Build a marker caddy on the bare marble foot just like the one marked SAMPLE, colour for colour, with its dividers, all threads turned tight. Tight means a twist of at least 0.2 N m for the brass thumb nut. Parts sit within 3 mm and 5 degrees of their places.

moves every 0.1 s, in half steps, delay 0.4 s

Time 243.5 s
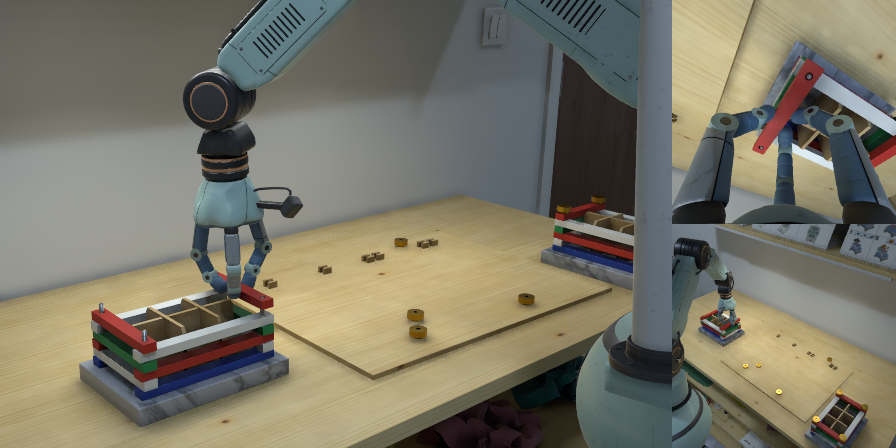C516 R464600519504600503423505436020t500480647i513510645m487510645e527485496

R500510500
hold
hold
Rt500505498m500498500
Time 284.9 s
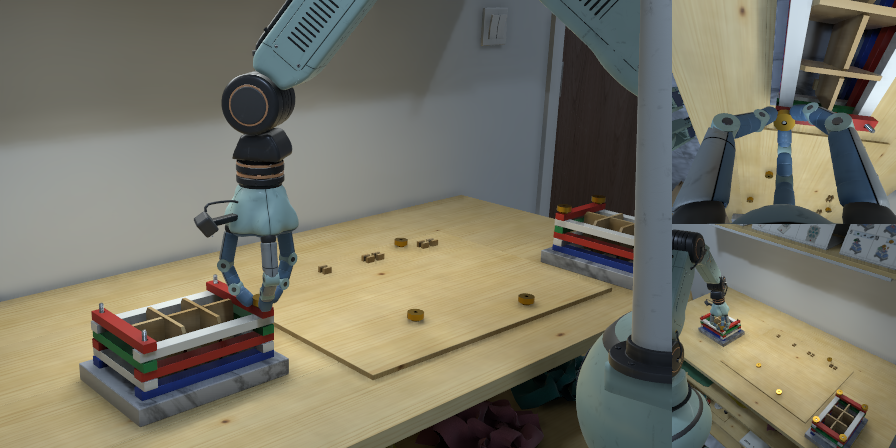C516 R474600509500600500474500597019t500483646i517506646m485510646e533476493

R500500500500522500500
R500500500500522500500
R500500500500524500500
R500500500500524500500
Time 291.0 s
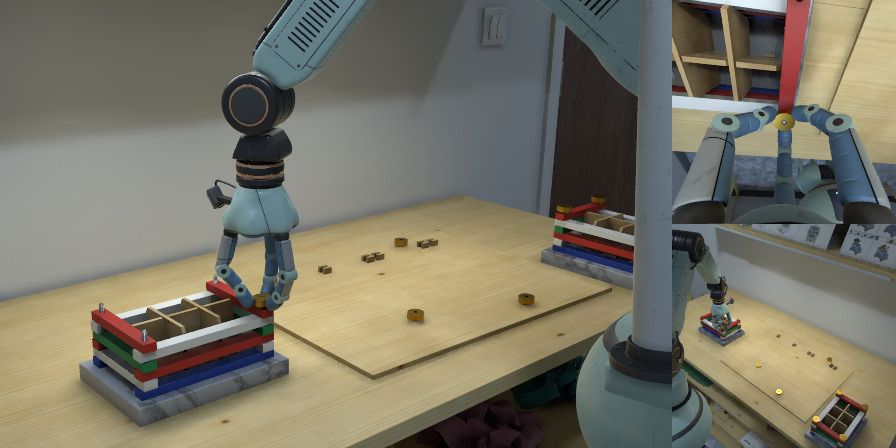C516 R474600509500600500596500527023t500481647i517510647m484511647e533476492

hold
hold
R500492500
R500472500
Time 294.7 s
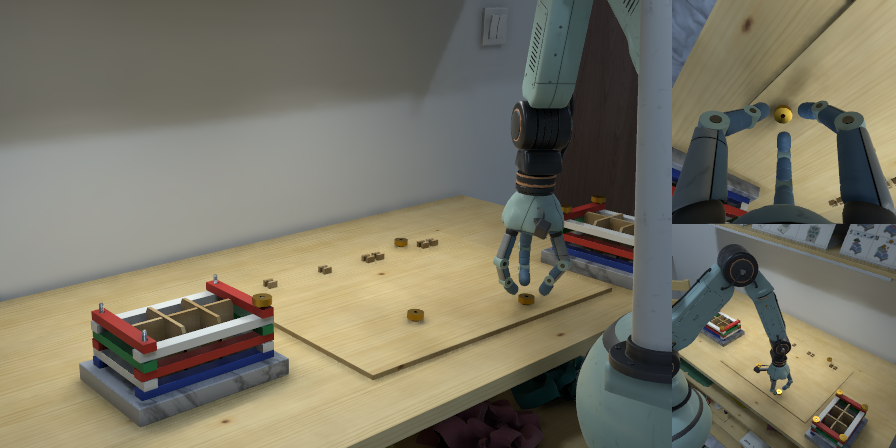C516 R574617569499600500418499557038t500473646i523514646m477513646e579475534

R499510501500498500500
R500510500
R501510501
R500510500
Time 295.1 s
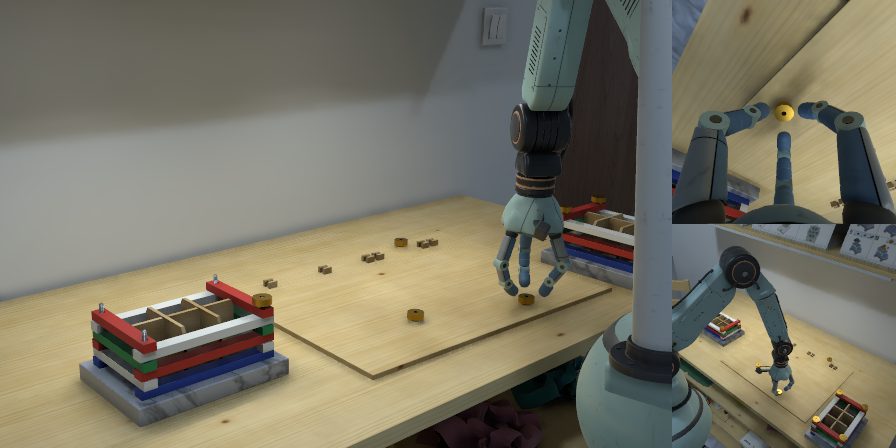C516 R575618570500600500418500557038t500473646i523514646m477513646e579477535

R500510500
R500510500
R500510500
hold
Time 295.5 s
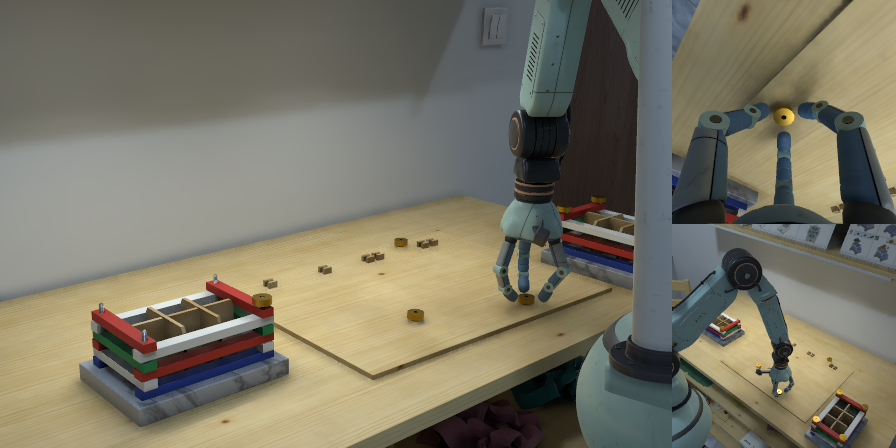C516 R575620570500600500417500556038t500473646i523514646m477513646e579479537

R500500500
Rm500501501
Ri500500501
hold
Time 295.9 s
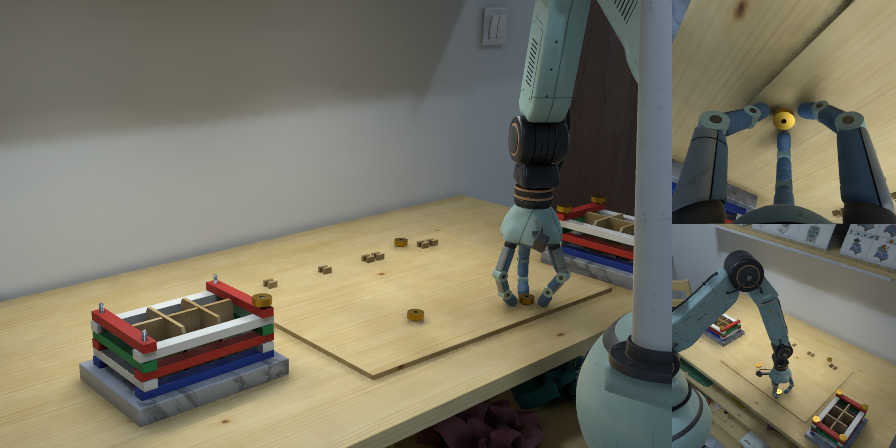C516 R575622570500600500417500556038t500473646i523513646m477513646e579480538

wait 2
Rt500506500i495497500m504498500
Rt500510500
Rm505497500
Rt500504500i494497499m505497500
Rt500497500i494496499m505497500
Ri494497499
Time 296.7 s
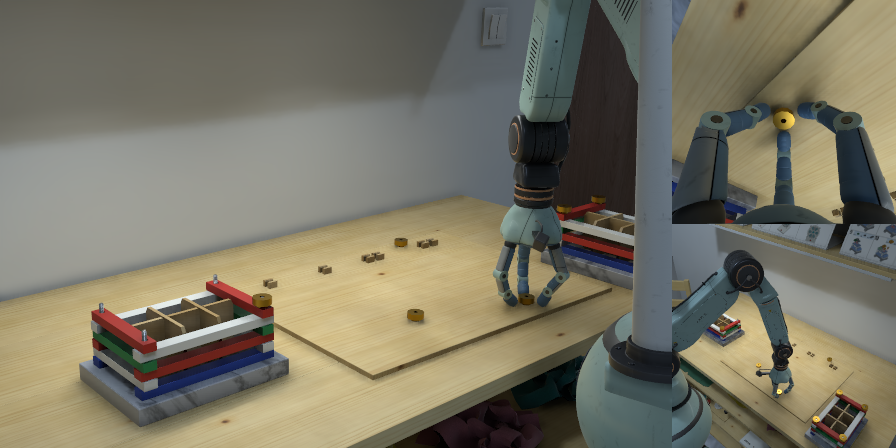C516 R575622570500600500417500556035t500475646i523513647m478513647e579480537

Rt500503499i496497498m503498498
Rt500509498i492496496m507496496
Ri491495496m508496496
Ri492496496
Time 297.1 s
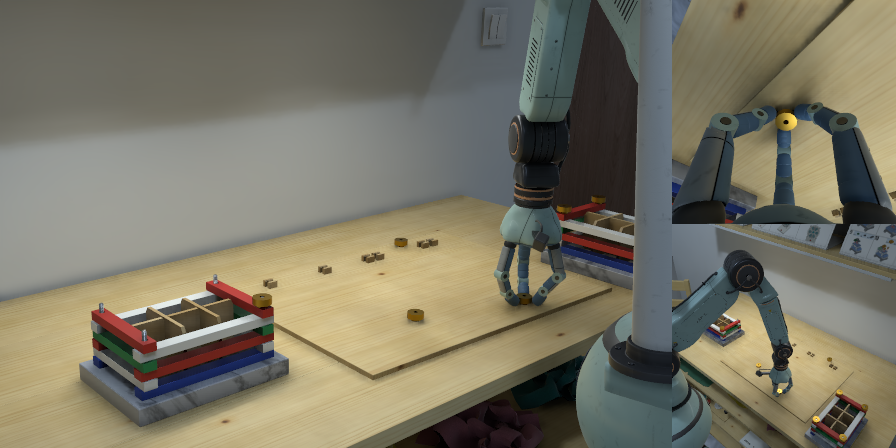C516 R575622570500600500417500556025t500480646i519511647m483510647e579480537

R500494500
R497474497501498499500
R489454492501492499500
R466444478500476500500
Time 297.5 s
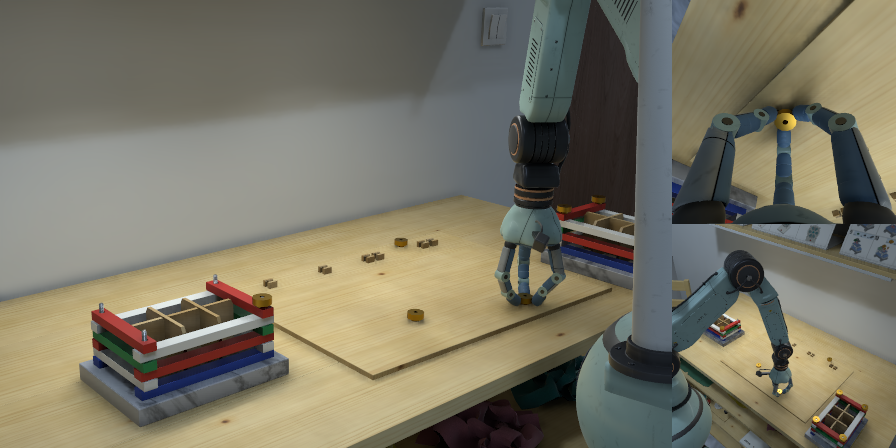C516 R575622570500600500417500556021t500483646i518510646m485509646e579480538

R441444460497458500500
R420452448499444499500
R410464438500436500500
R402472434499430501500
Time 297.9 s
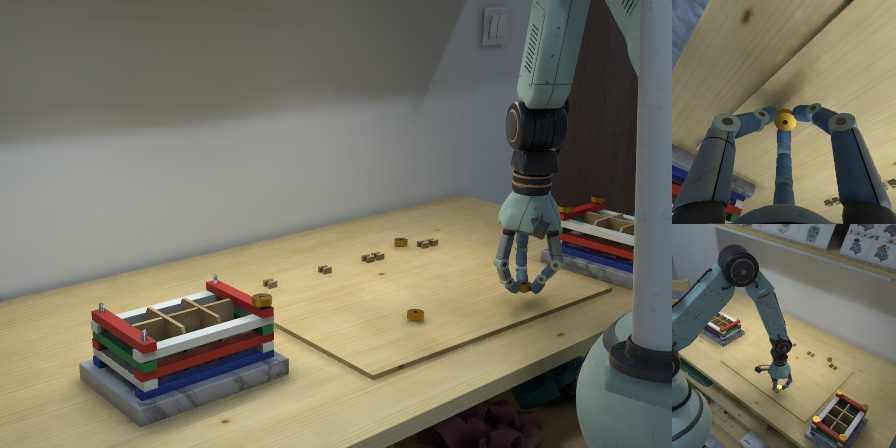C516 R573615569501600501415500552021t500483646i517510646m484509646e578475534

R404478436497430500500
R402480434497430500500
R401482433499430501500
R401482433499430501500
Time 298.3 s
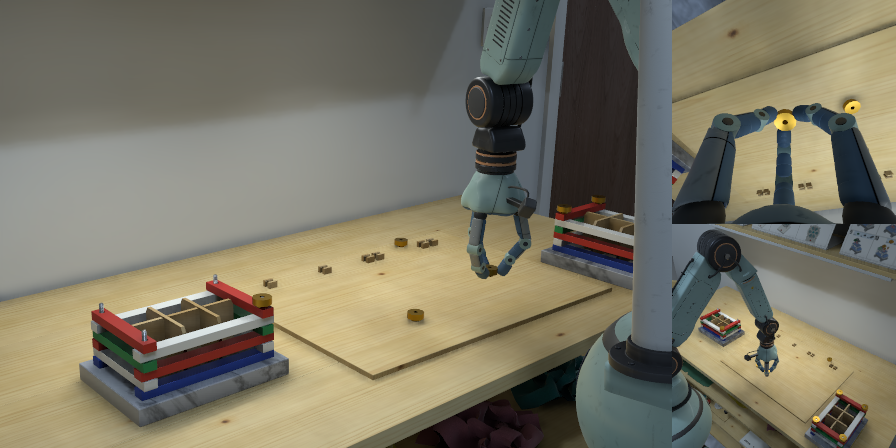C516 R555605557501600501401501510021t500483646i517510646m484509646e571467521

R398482433496428502500
R401482436496430502500
R400482434499430501500
R402484434499430501500
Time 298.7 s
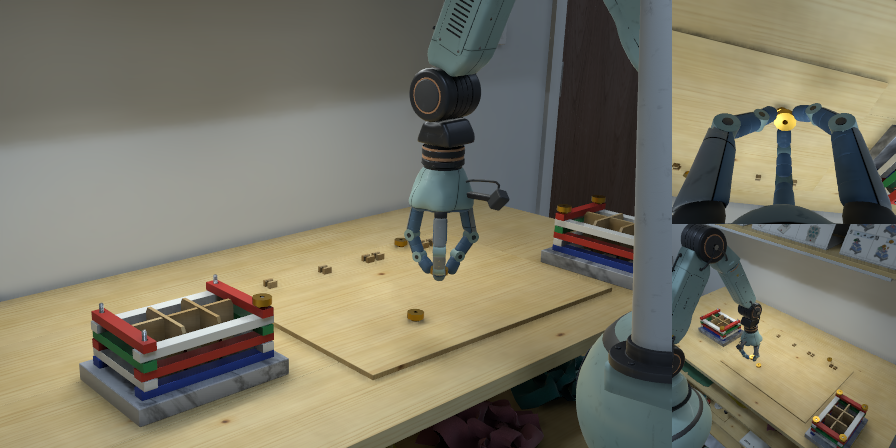C516 R533601542501600501409502458021t500483646i517510646m484509646e562464510

R399484431499428501500t500506497i493497497
R400482434499428501500
R401482436497430500500
R400482434497430500500
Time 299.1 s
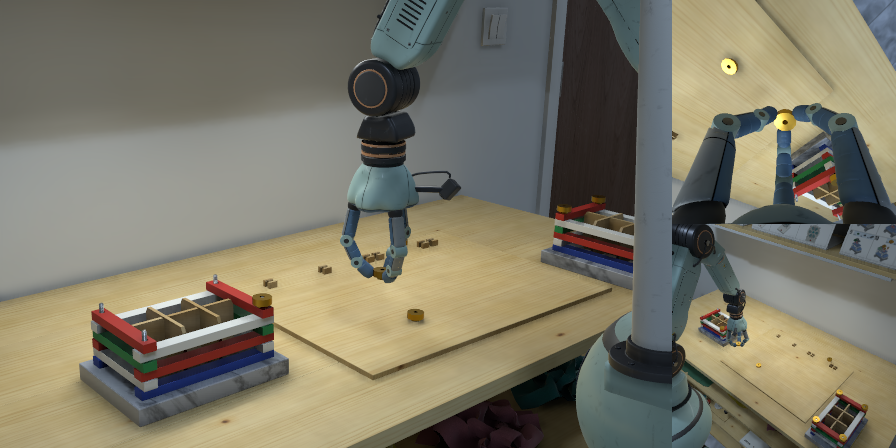C516 R509596526501600501449501414021t500483646i517510646m484509646e552464499

R401484433497430500500
R402484434497430503500
R400484434497430503500
R404484436499432501500
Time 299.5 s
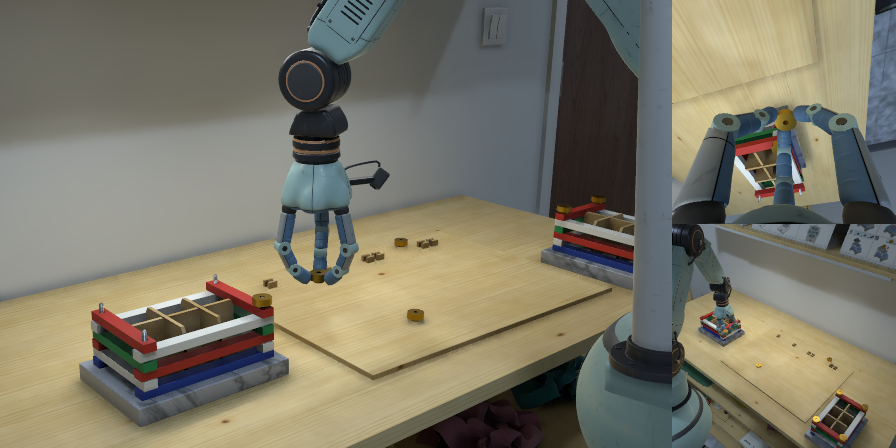C516 R489593513502600501495501400021t500483646i517511646m484509646e545466494

R407488438499434501500
R411494440499436501500
R415500444499440501500
R425510451499448501500
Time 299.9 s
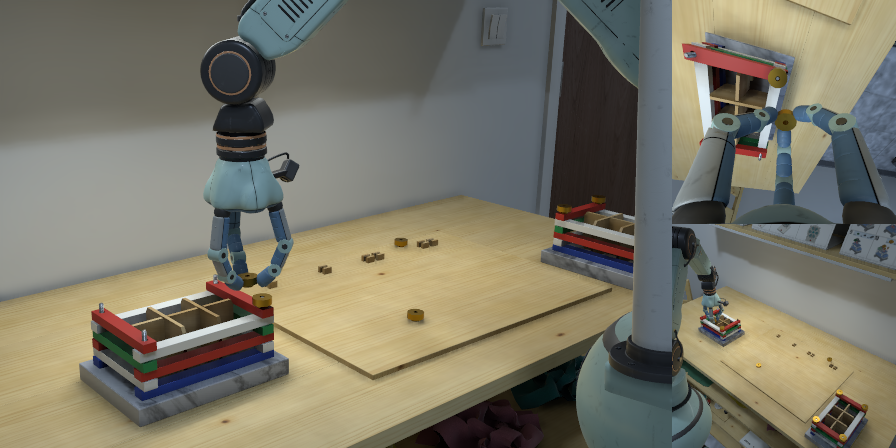C516 R468589498501600500547500412021t500483646i517511646m484509646e535472487

R440520459499456501500
R461530474499472501500
R481532488499486501500
R494520497
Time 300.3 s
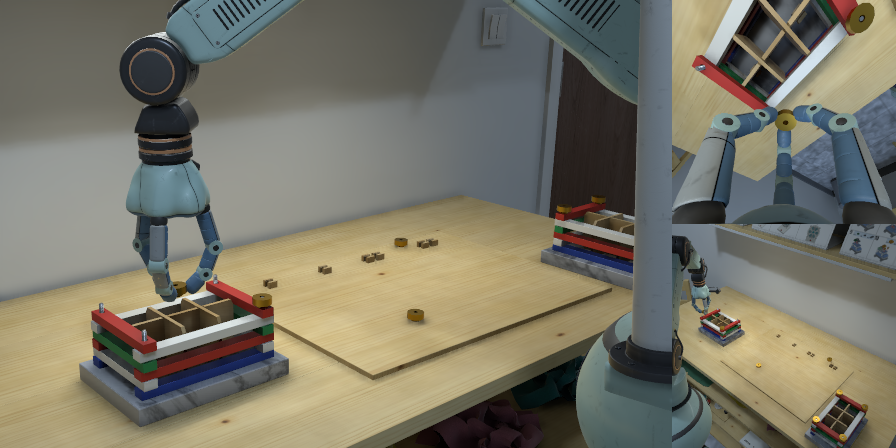C516 R448588485501600500582499443021t500483646i517511646m484509646e524482480

R500506500
hold
Rm508497496
R500500500500498500500
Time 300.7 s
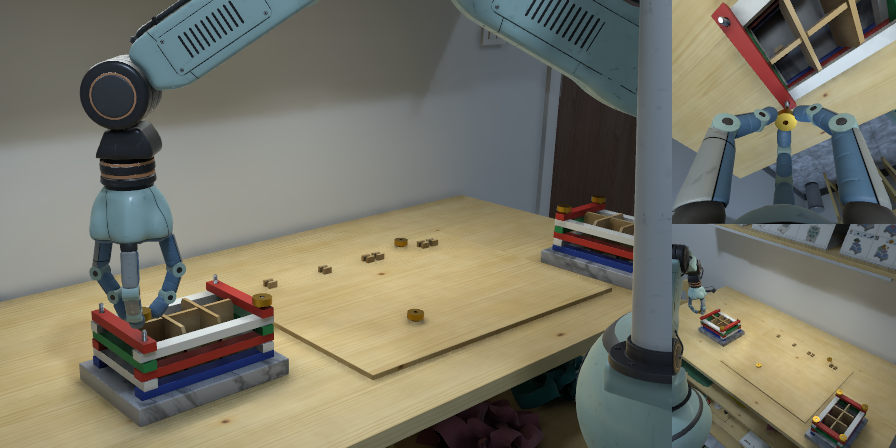C516 R441594480501600500592499460021t500483646i517511646m484509646e517492477

R500502506500484500500
R502506510501472501500
R503508508501472501500
R503508506500480500500
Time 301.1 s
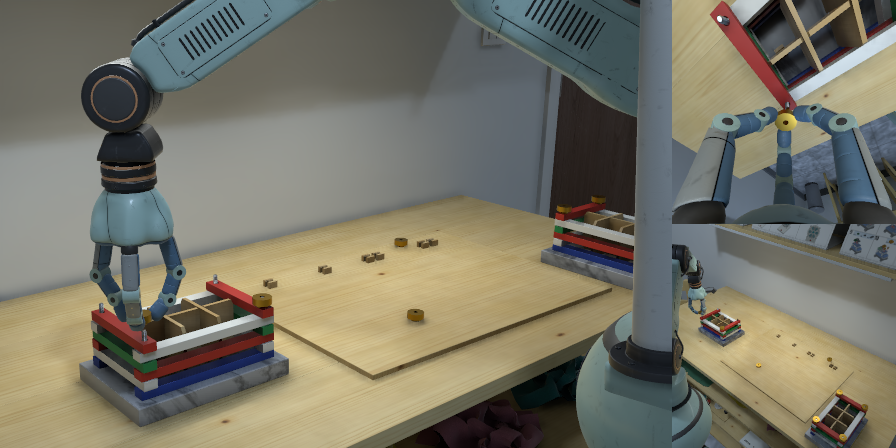C516 R441594480501600500592499460021t500483646i517511646m485510646e517492477

R500506503
R499502501500498500500
Ri492497497
hold
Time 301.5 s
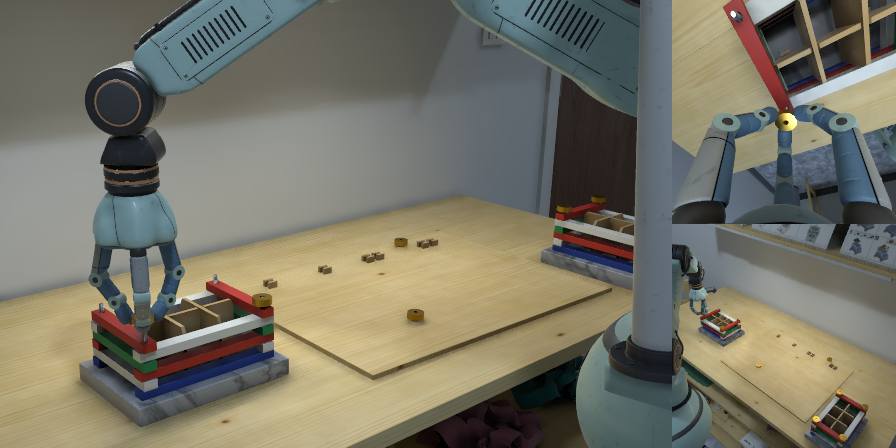C516 R441595481500600500597500477021t500483646i518511646m485510646e517492477

R500500500
R500504500
R500508500
R500508500
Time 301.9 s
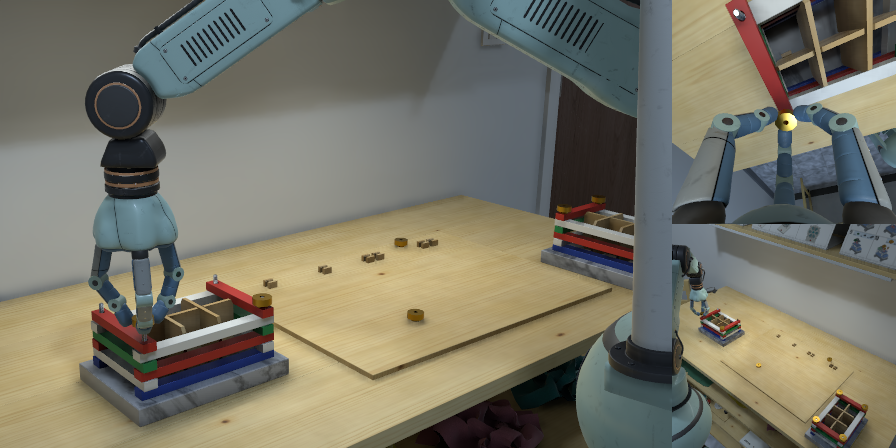C516 R441596482500600500598500479021t500483646i518511646m485510646e517492478

R500508500
R500510500i492497497m506497497
R500500500
hold
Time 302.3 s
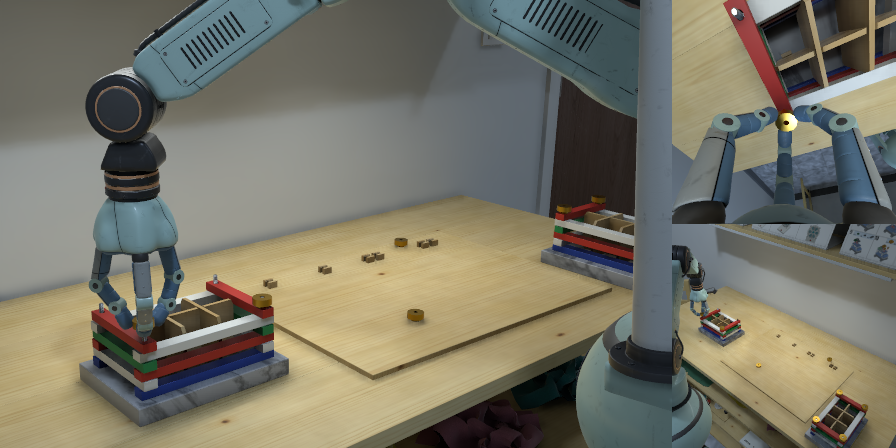C516 R441597482500600500598500479021t500484646i517511646m485510646e517493478

hold
hold
hold
hold
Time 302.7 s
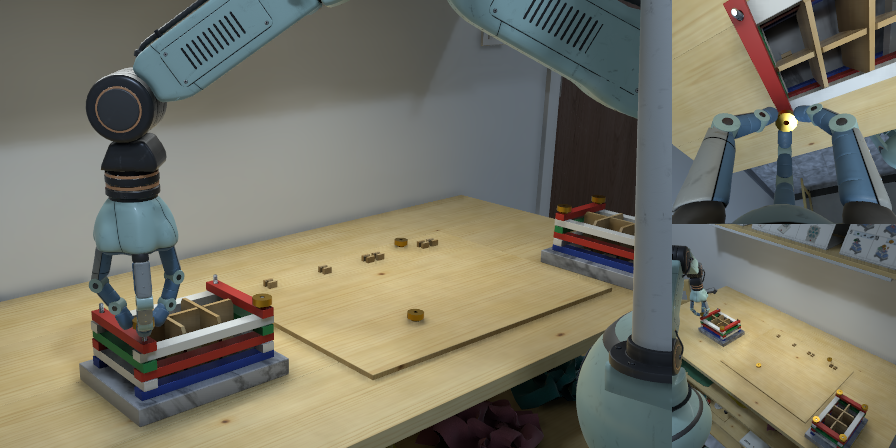C516 R441597482500600500598500479021t500484646i517511646m485510645e517493478

R500492497
R501484493
R503482489
R503486486500498500500
R501494490
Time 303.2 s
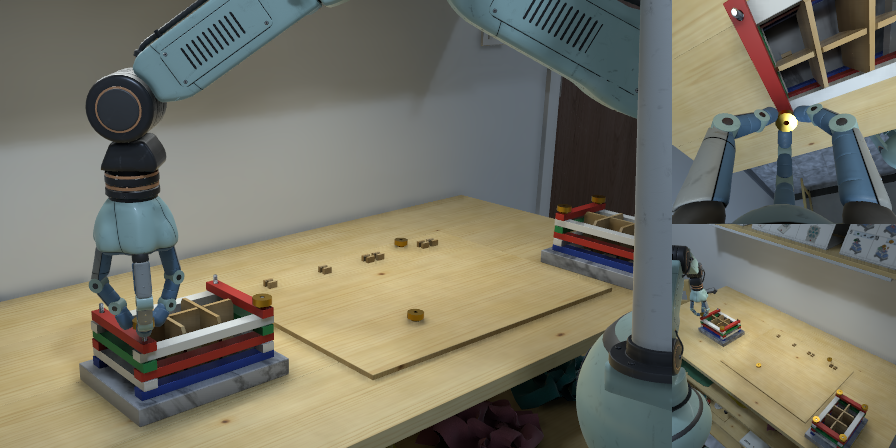C516 R441597482500600500598500479021t500484646i517512646m485510645e517493477

hold
hold
hold
R499504507
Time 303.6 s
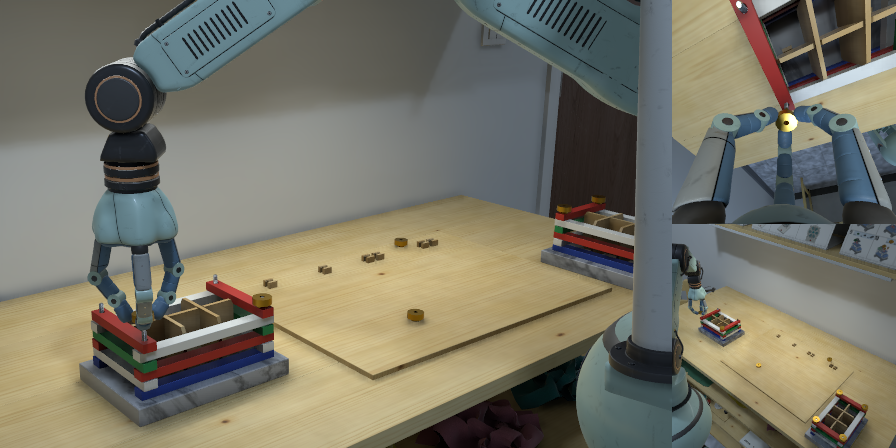C516 R442594480500600500598500479021t500484646i517512646m485510645e518491476

R499510513
R497514511497500500500
R499512507
R499506504
hold
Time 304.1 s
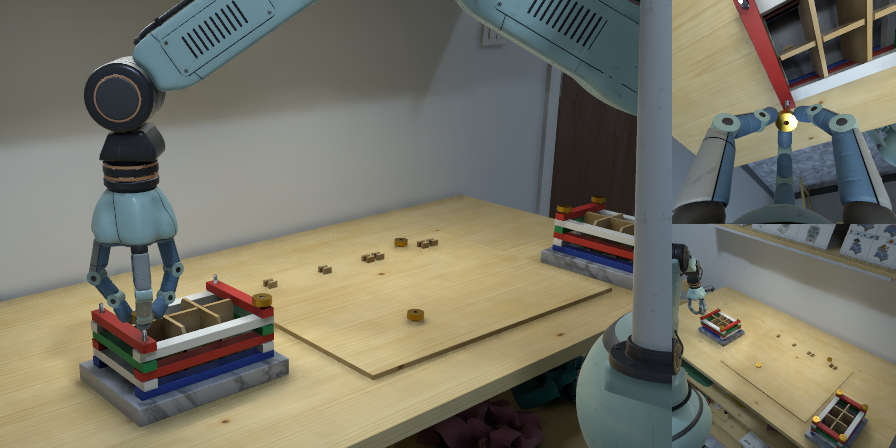C516 R441594480500600500598500480021t500484646i517512646m485510645e518491477

R500500500
hold
hold
R500504500
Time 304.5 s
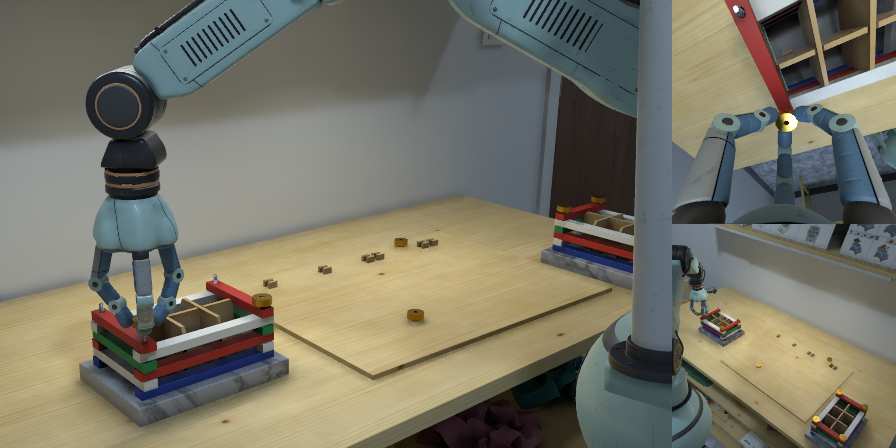C516 R441596481500600499598500480021t500484646i517512646m485510645e517493478

R500506500503498500500
R500508500
R500508500
R500510500
R501508501i492496497m507498498
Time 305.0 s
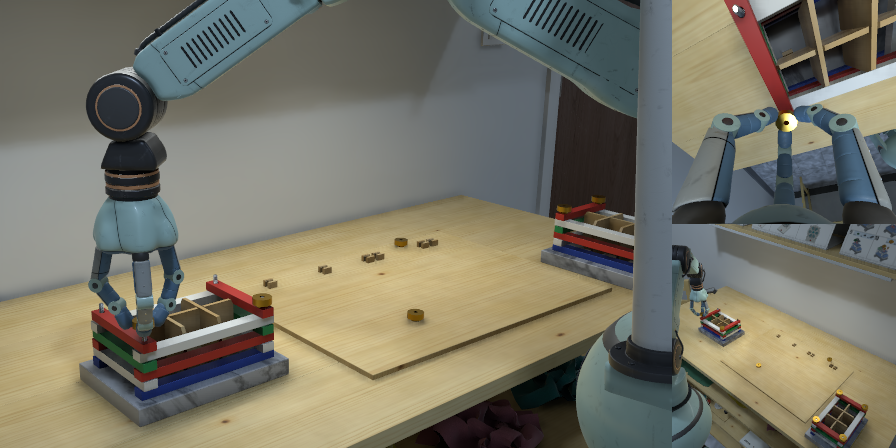C516 R441597481500600499598500480021t500484646i517512646m485510645e517493478

hold
R499502501
Rt500505498m509497497
hold
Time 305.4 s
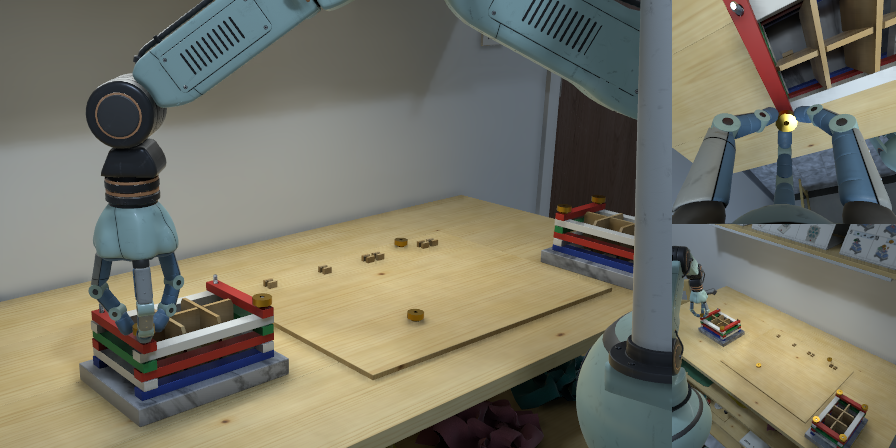C516 R441599481500600500598500481021t500484645i517512646m484511646e516494477

R500502500500502500500t500506498i491494496m511495496
R501502501500510500500t500507497i489493495m513494494
R501502501500526500500
R502502504500560500500
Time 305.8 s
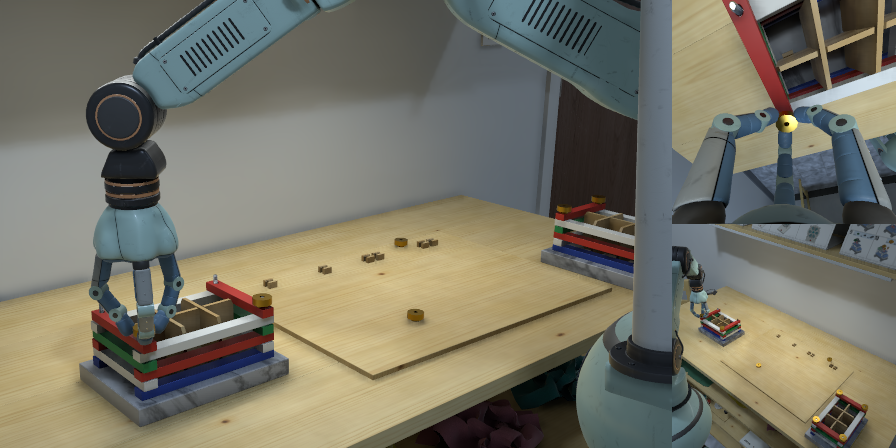C516 R441599481500600500598500481021t500485645i516512646m484511646e516494477

R503502506500594500500m512493494
R504502504500608500500m511494495
R504502504500610500500
R507502504501610499500
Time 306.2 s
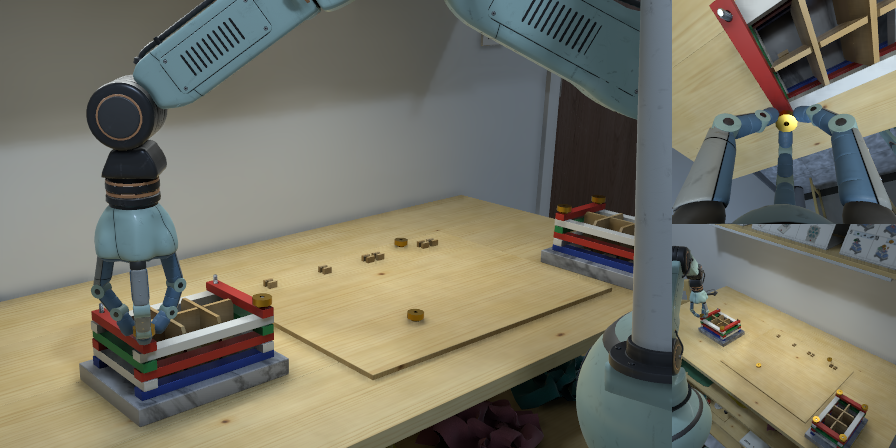C516 R441599482500600500591500458020t500485645i517511646m485511646e516494478

R509502503501610499500
R507502501501612499500
R508502500500610500500
R507502498500610500500
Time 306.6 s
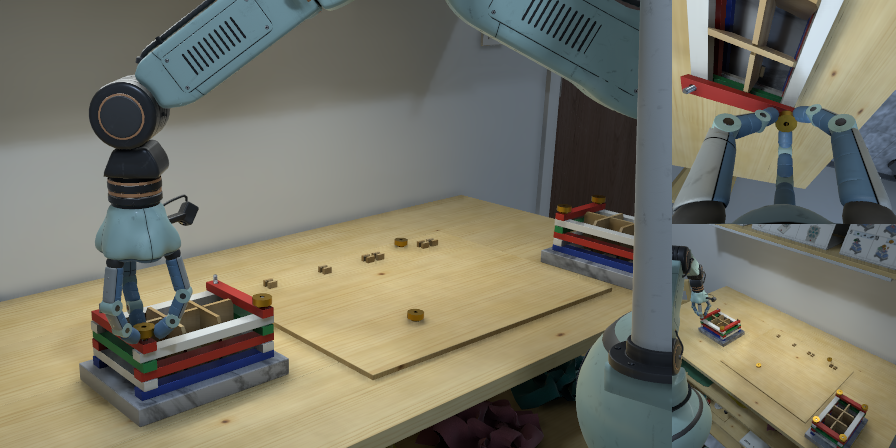C516 R442599482500600500531500405020t500485645i516511646m484511646e517493478

R507502498501612499500
R507502496501610499500
R507502496501610499500
R506502494500612500500
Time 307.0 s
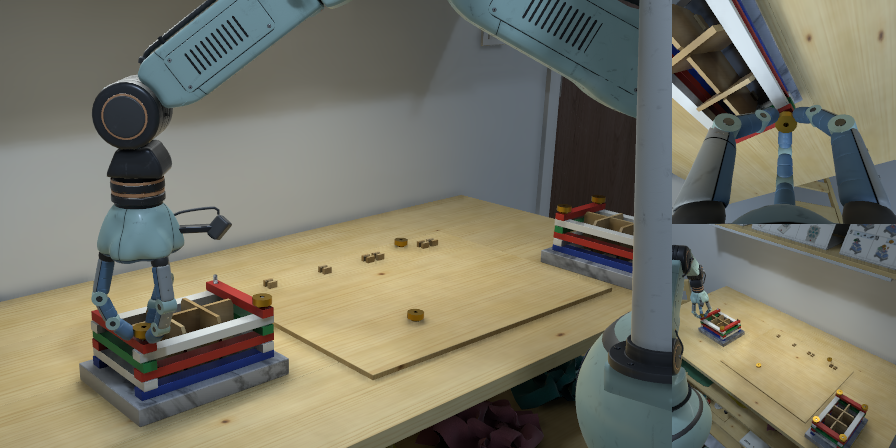C516 R442599482500600500459500409020t500485645i515512646m483512647e517493478

R506502494500612500500i489495495m512492494
R504502493500608500500
R501502493501610499500
R501502493500612500500t499505497
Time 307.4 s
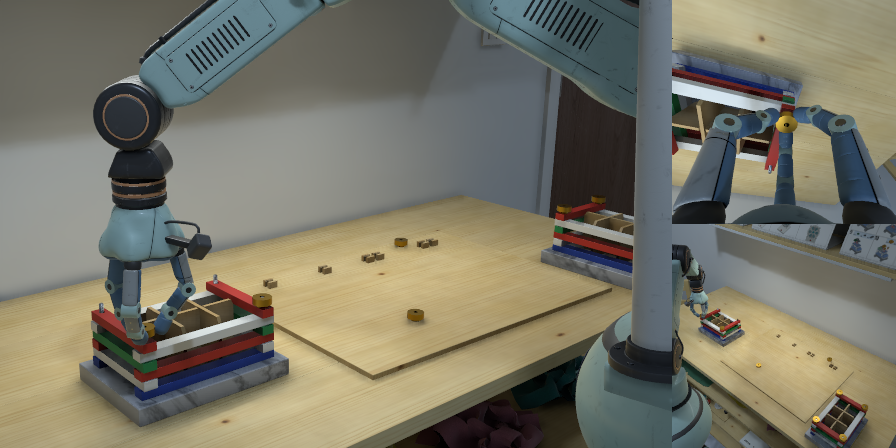C516 R443599482500600500405500469020t500486645i516512646m484512647e517492478

R500502494500610500500t499505497
R500502494500610500500t499505497
R498502496500610500500t499505498m513491494
R498502496500610500500
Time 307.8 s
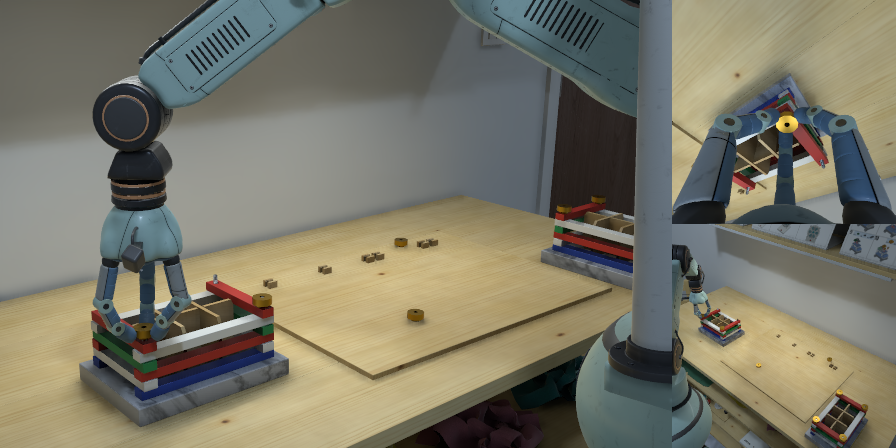C516 R443599481500600501413500550020t500486645i516513646m484512647e517492477

R497502497500610500500
R497502497500610500500
R496502499500610500500
R496502499500612500500
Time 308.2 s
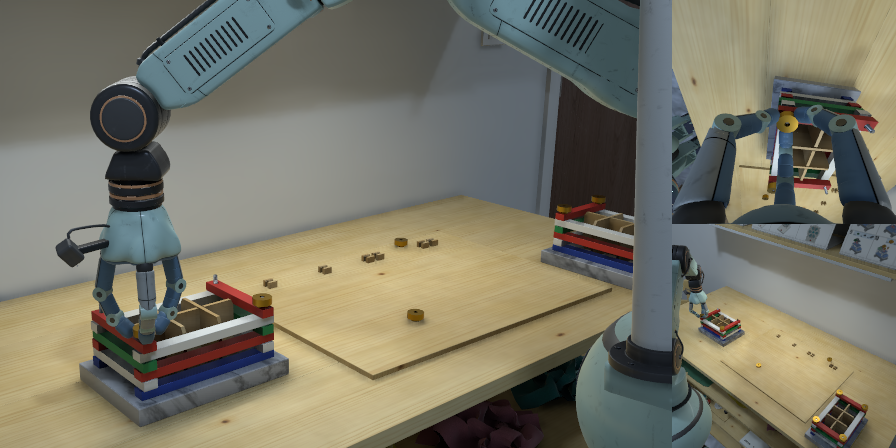C516 R442599480500600500479500598020t500486645i516513646m484512646e517493477

R497502500501610501500t499506497m511493494
R497502503501610501500
R499502501500604500500
R499502501500564500500
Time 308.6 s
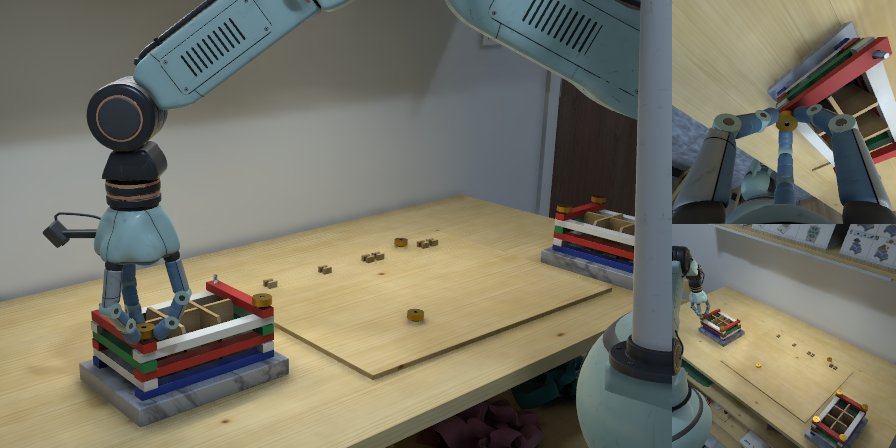C516 R442599481500600500566500575020t500485645i517512646m485511646e516494477

R499502501500522500500t499506497m513492493
Rt499506497m512492494
hold
R500502500500498500500t499505498i491497496m509494496
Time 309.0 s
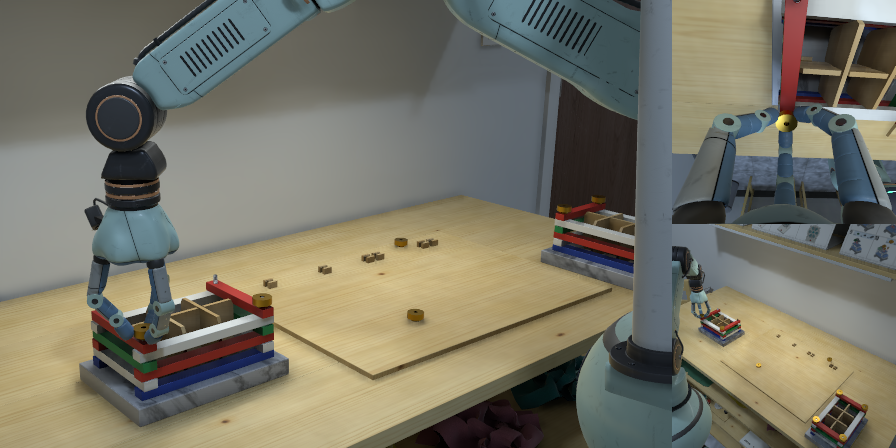C516 R441599481500600500598500518020t500485645i517512646m485511646e516494477

R501502499500488500500t500502500i497499499m503498499
R503502500500472500500t500499500i501501500m499501500
R506502500500436500500t500497500i503502500m498502500
R506502500500400500500t500496500i504502500m497503500
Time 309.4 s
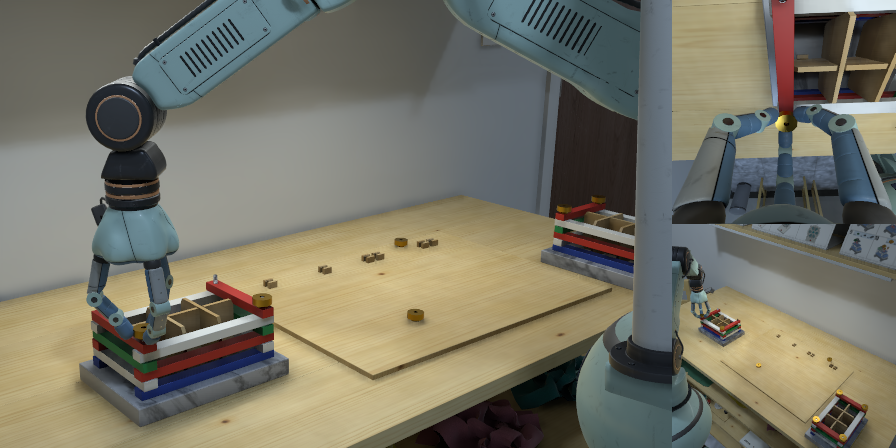C516 R441599481500600500599500514020t500485645i516512646m485511646e516494478

R506500500500382500500t500497499i504502500
R503498500500384500500i502500500
R500500500499384499500
R499500499499382499500t500498500m499500500
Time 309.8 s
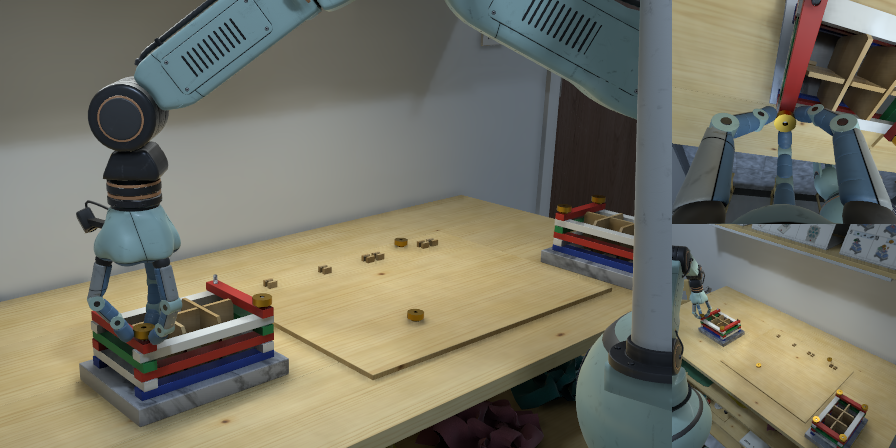C516 R442599481500600500588500548025t500481646i518513646m483512646e516493477

R499500501499380499500t500497501m498500500
R500500500500382500500i500499500m498499500
R500500500500382500500t500498501i501499500
R500498500499384499500
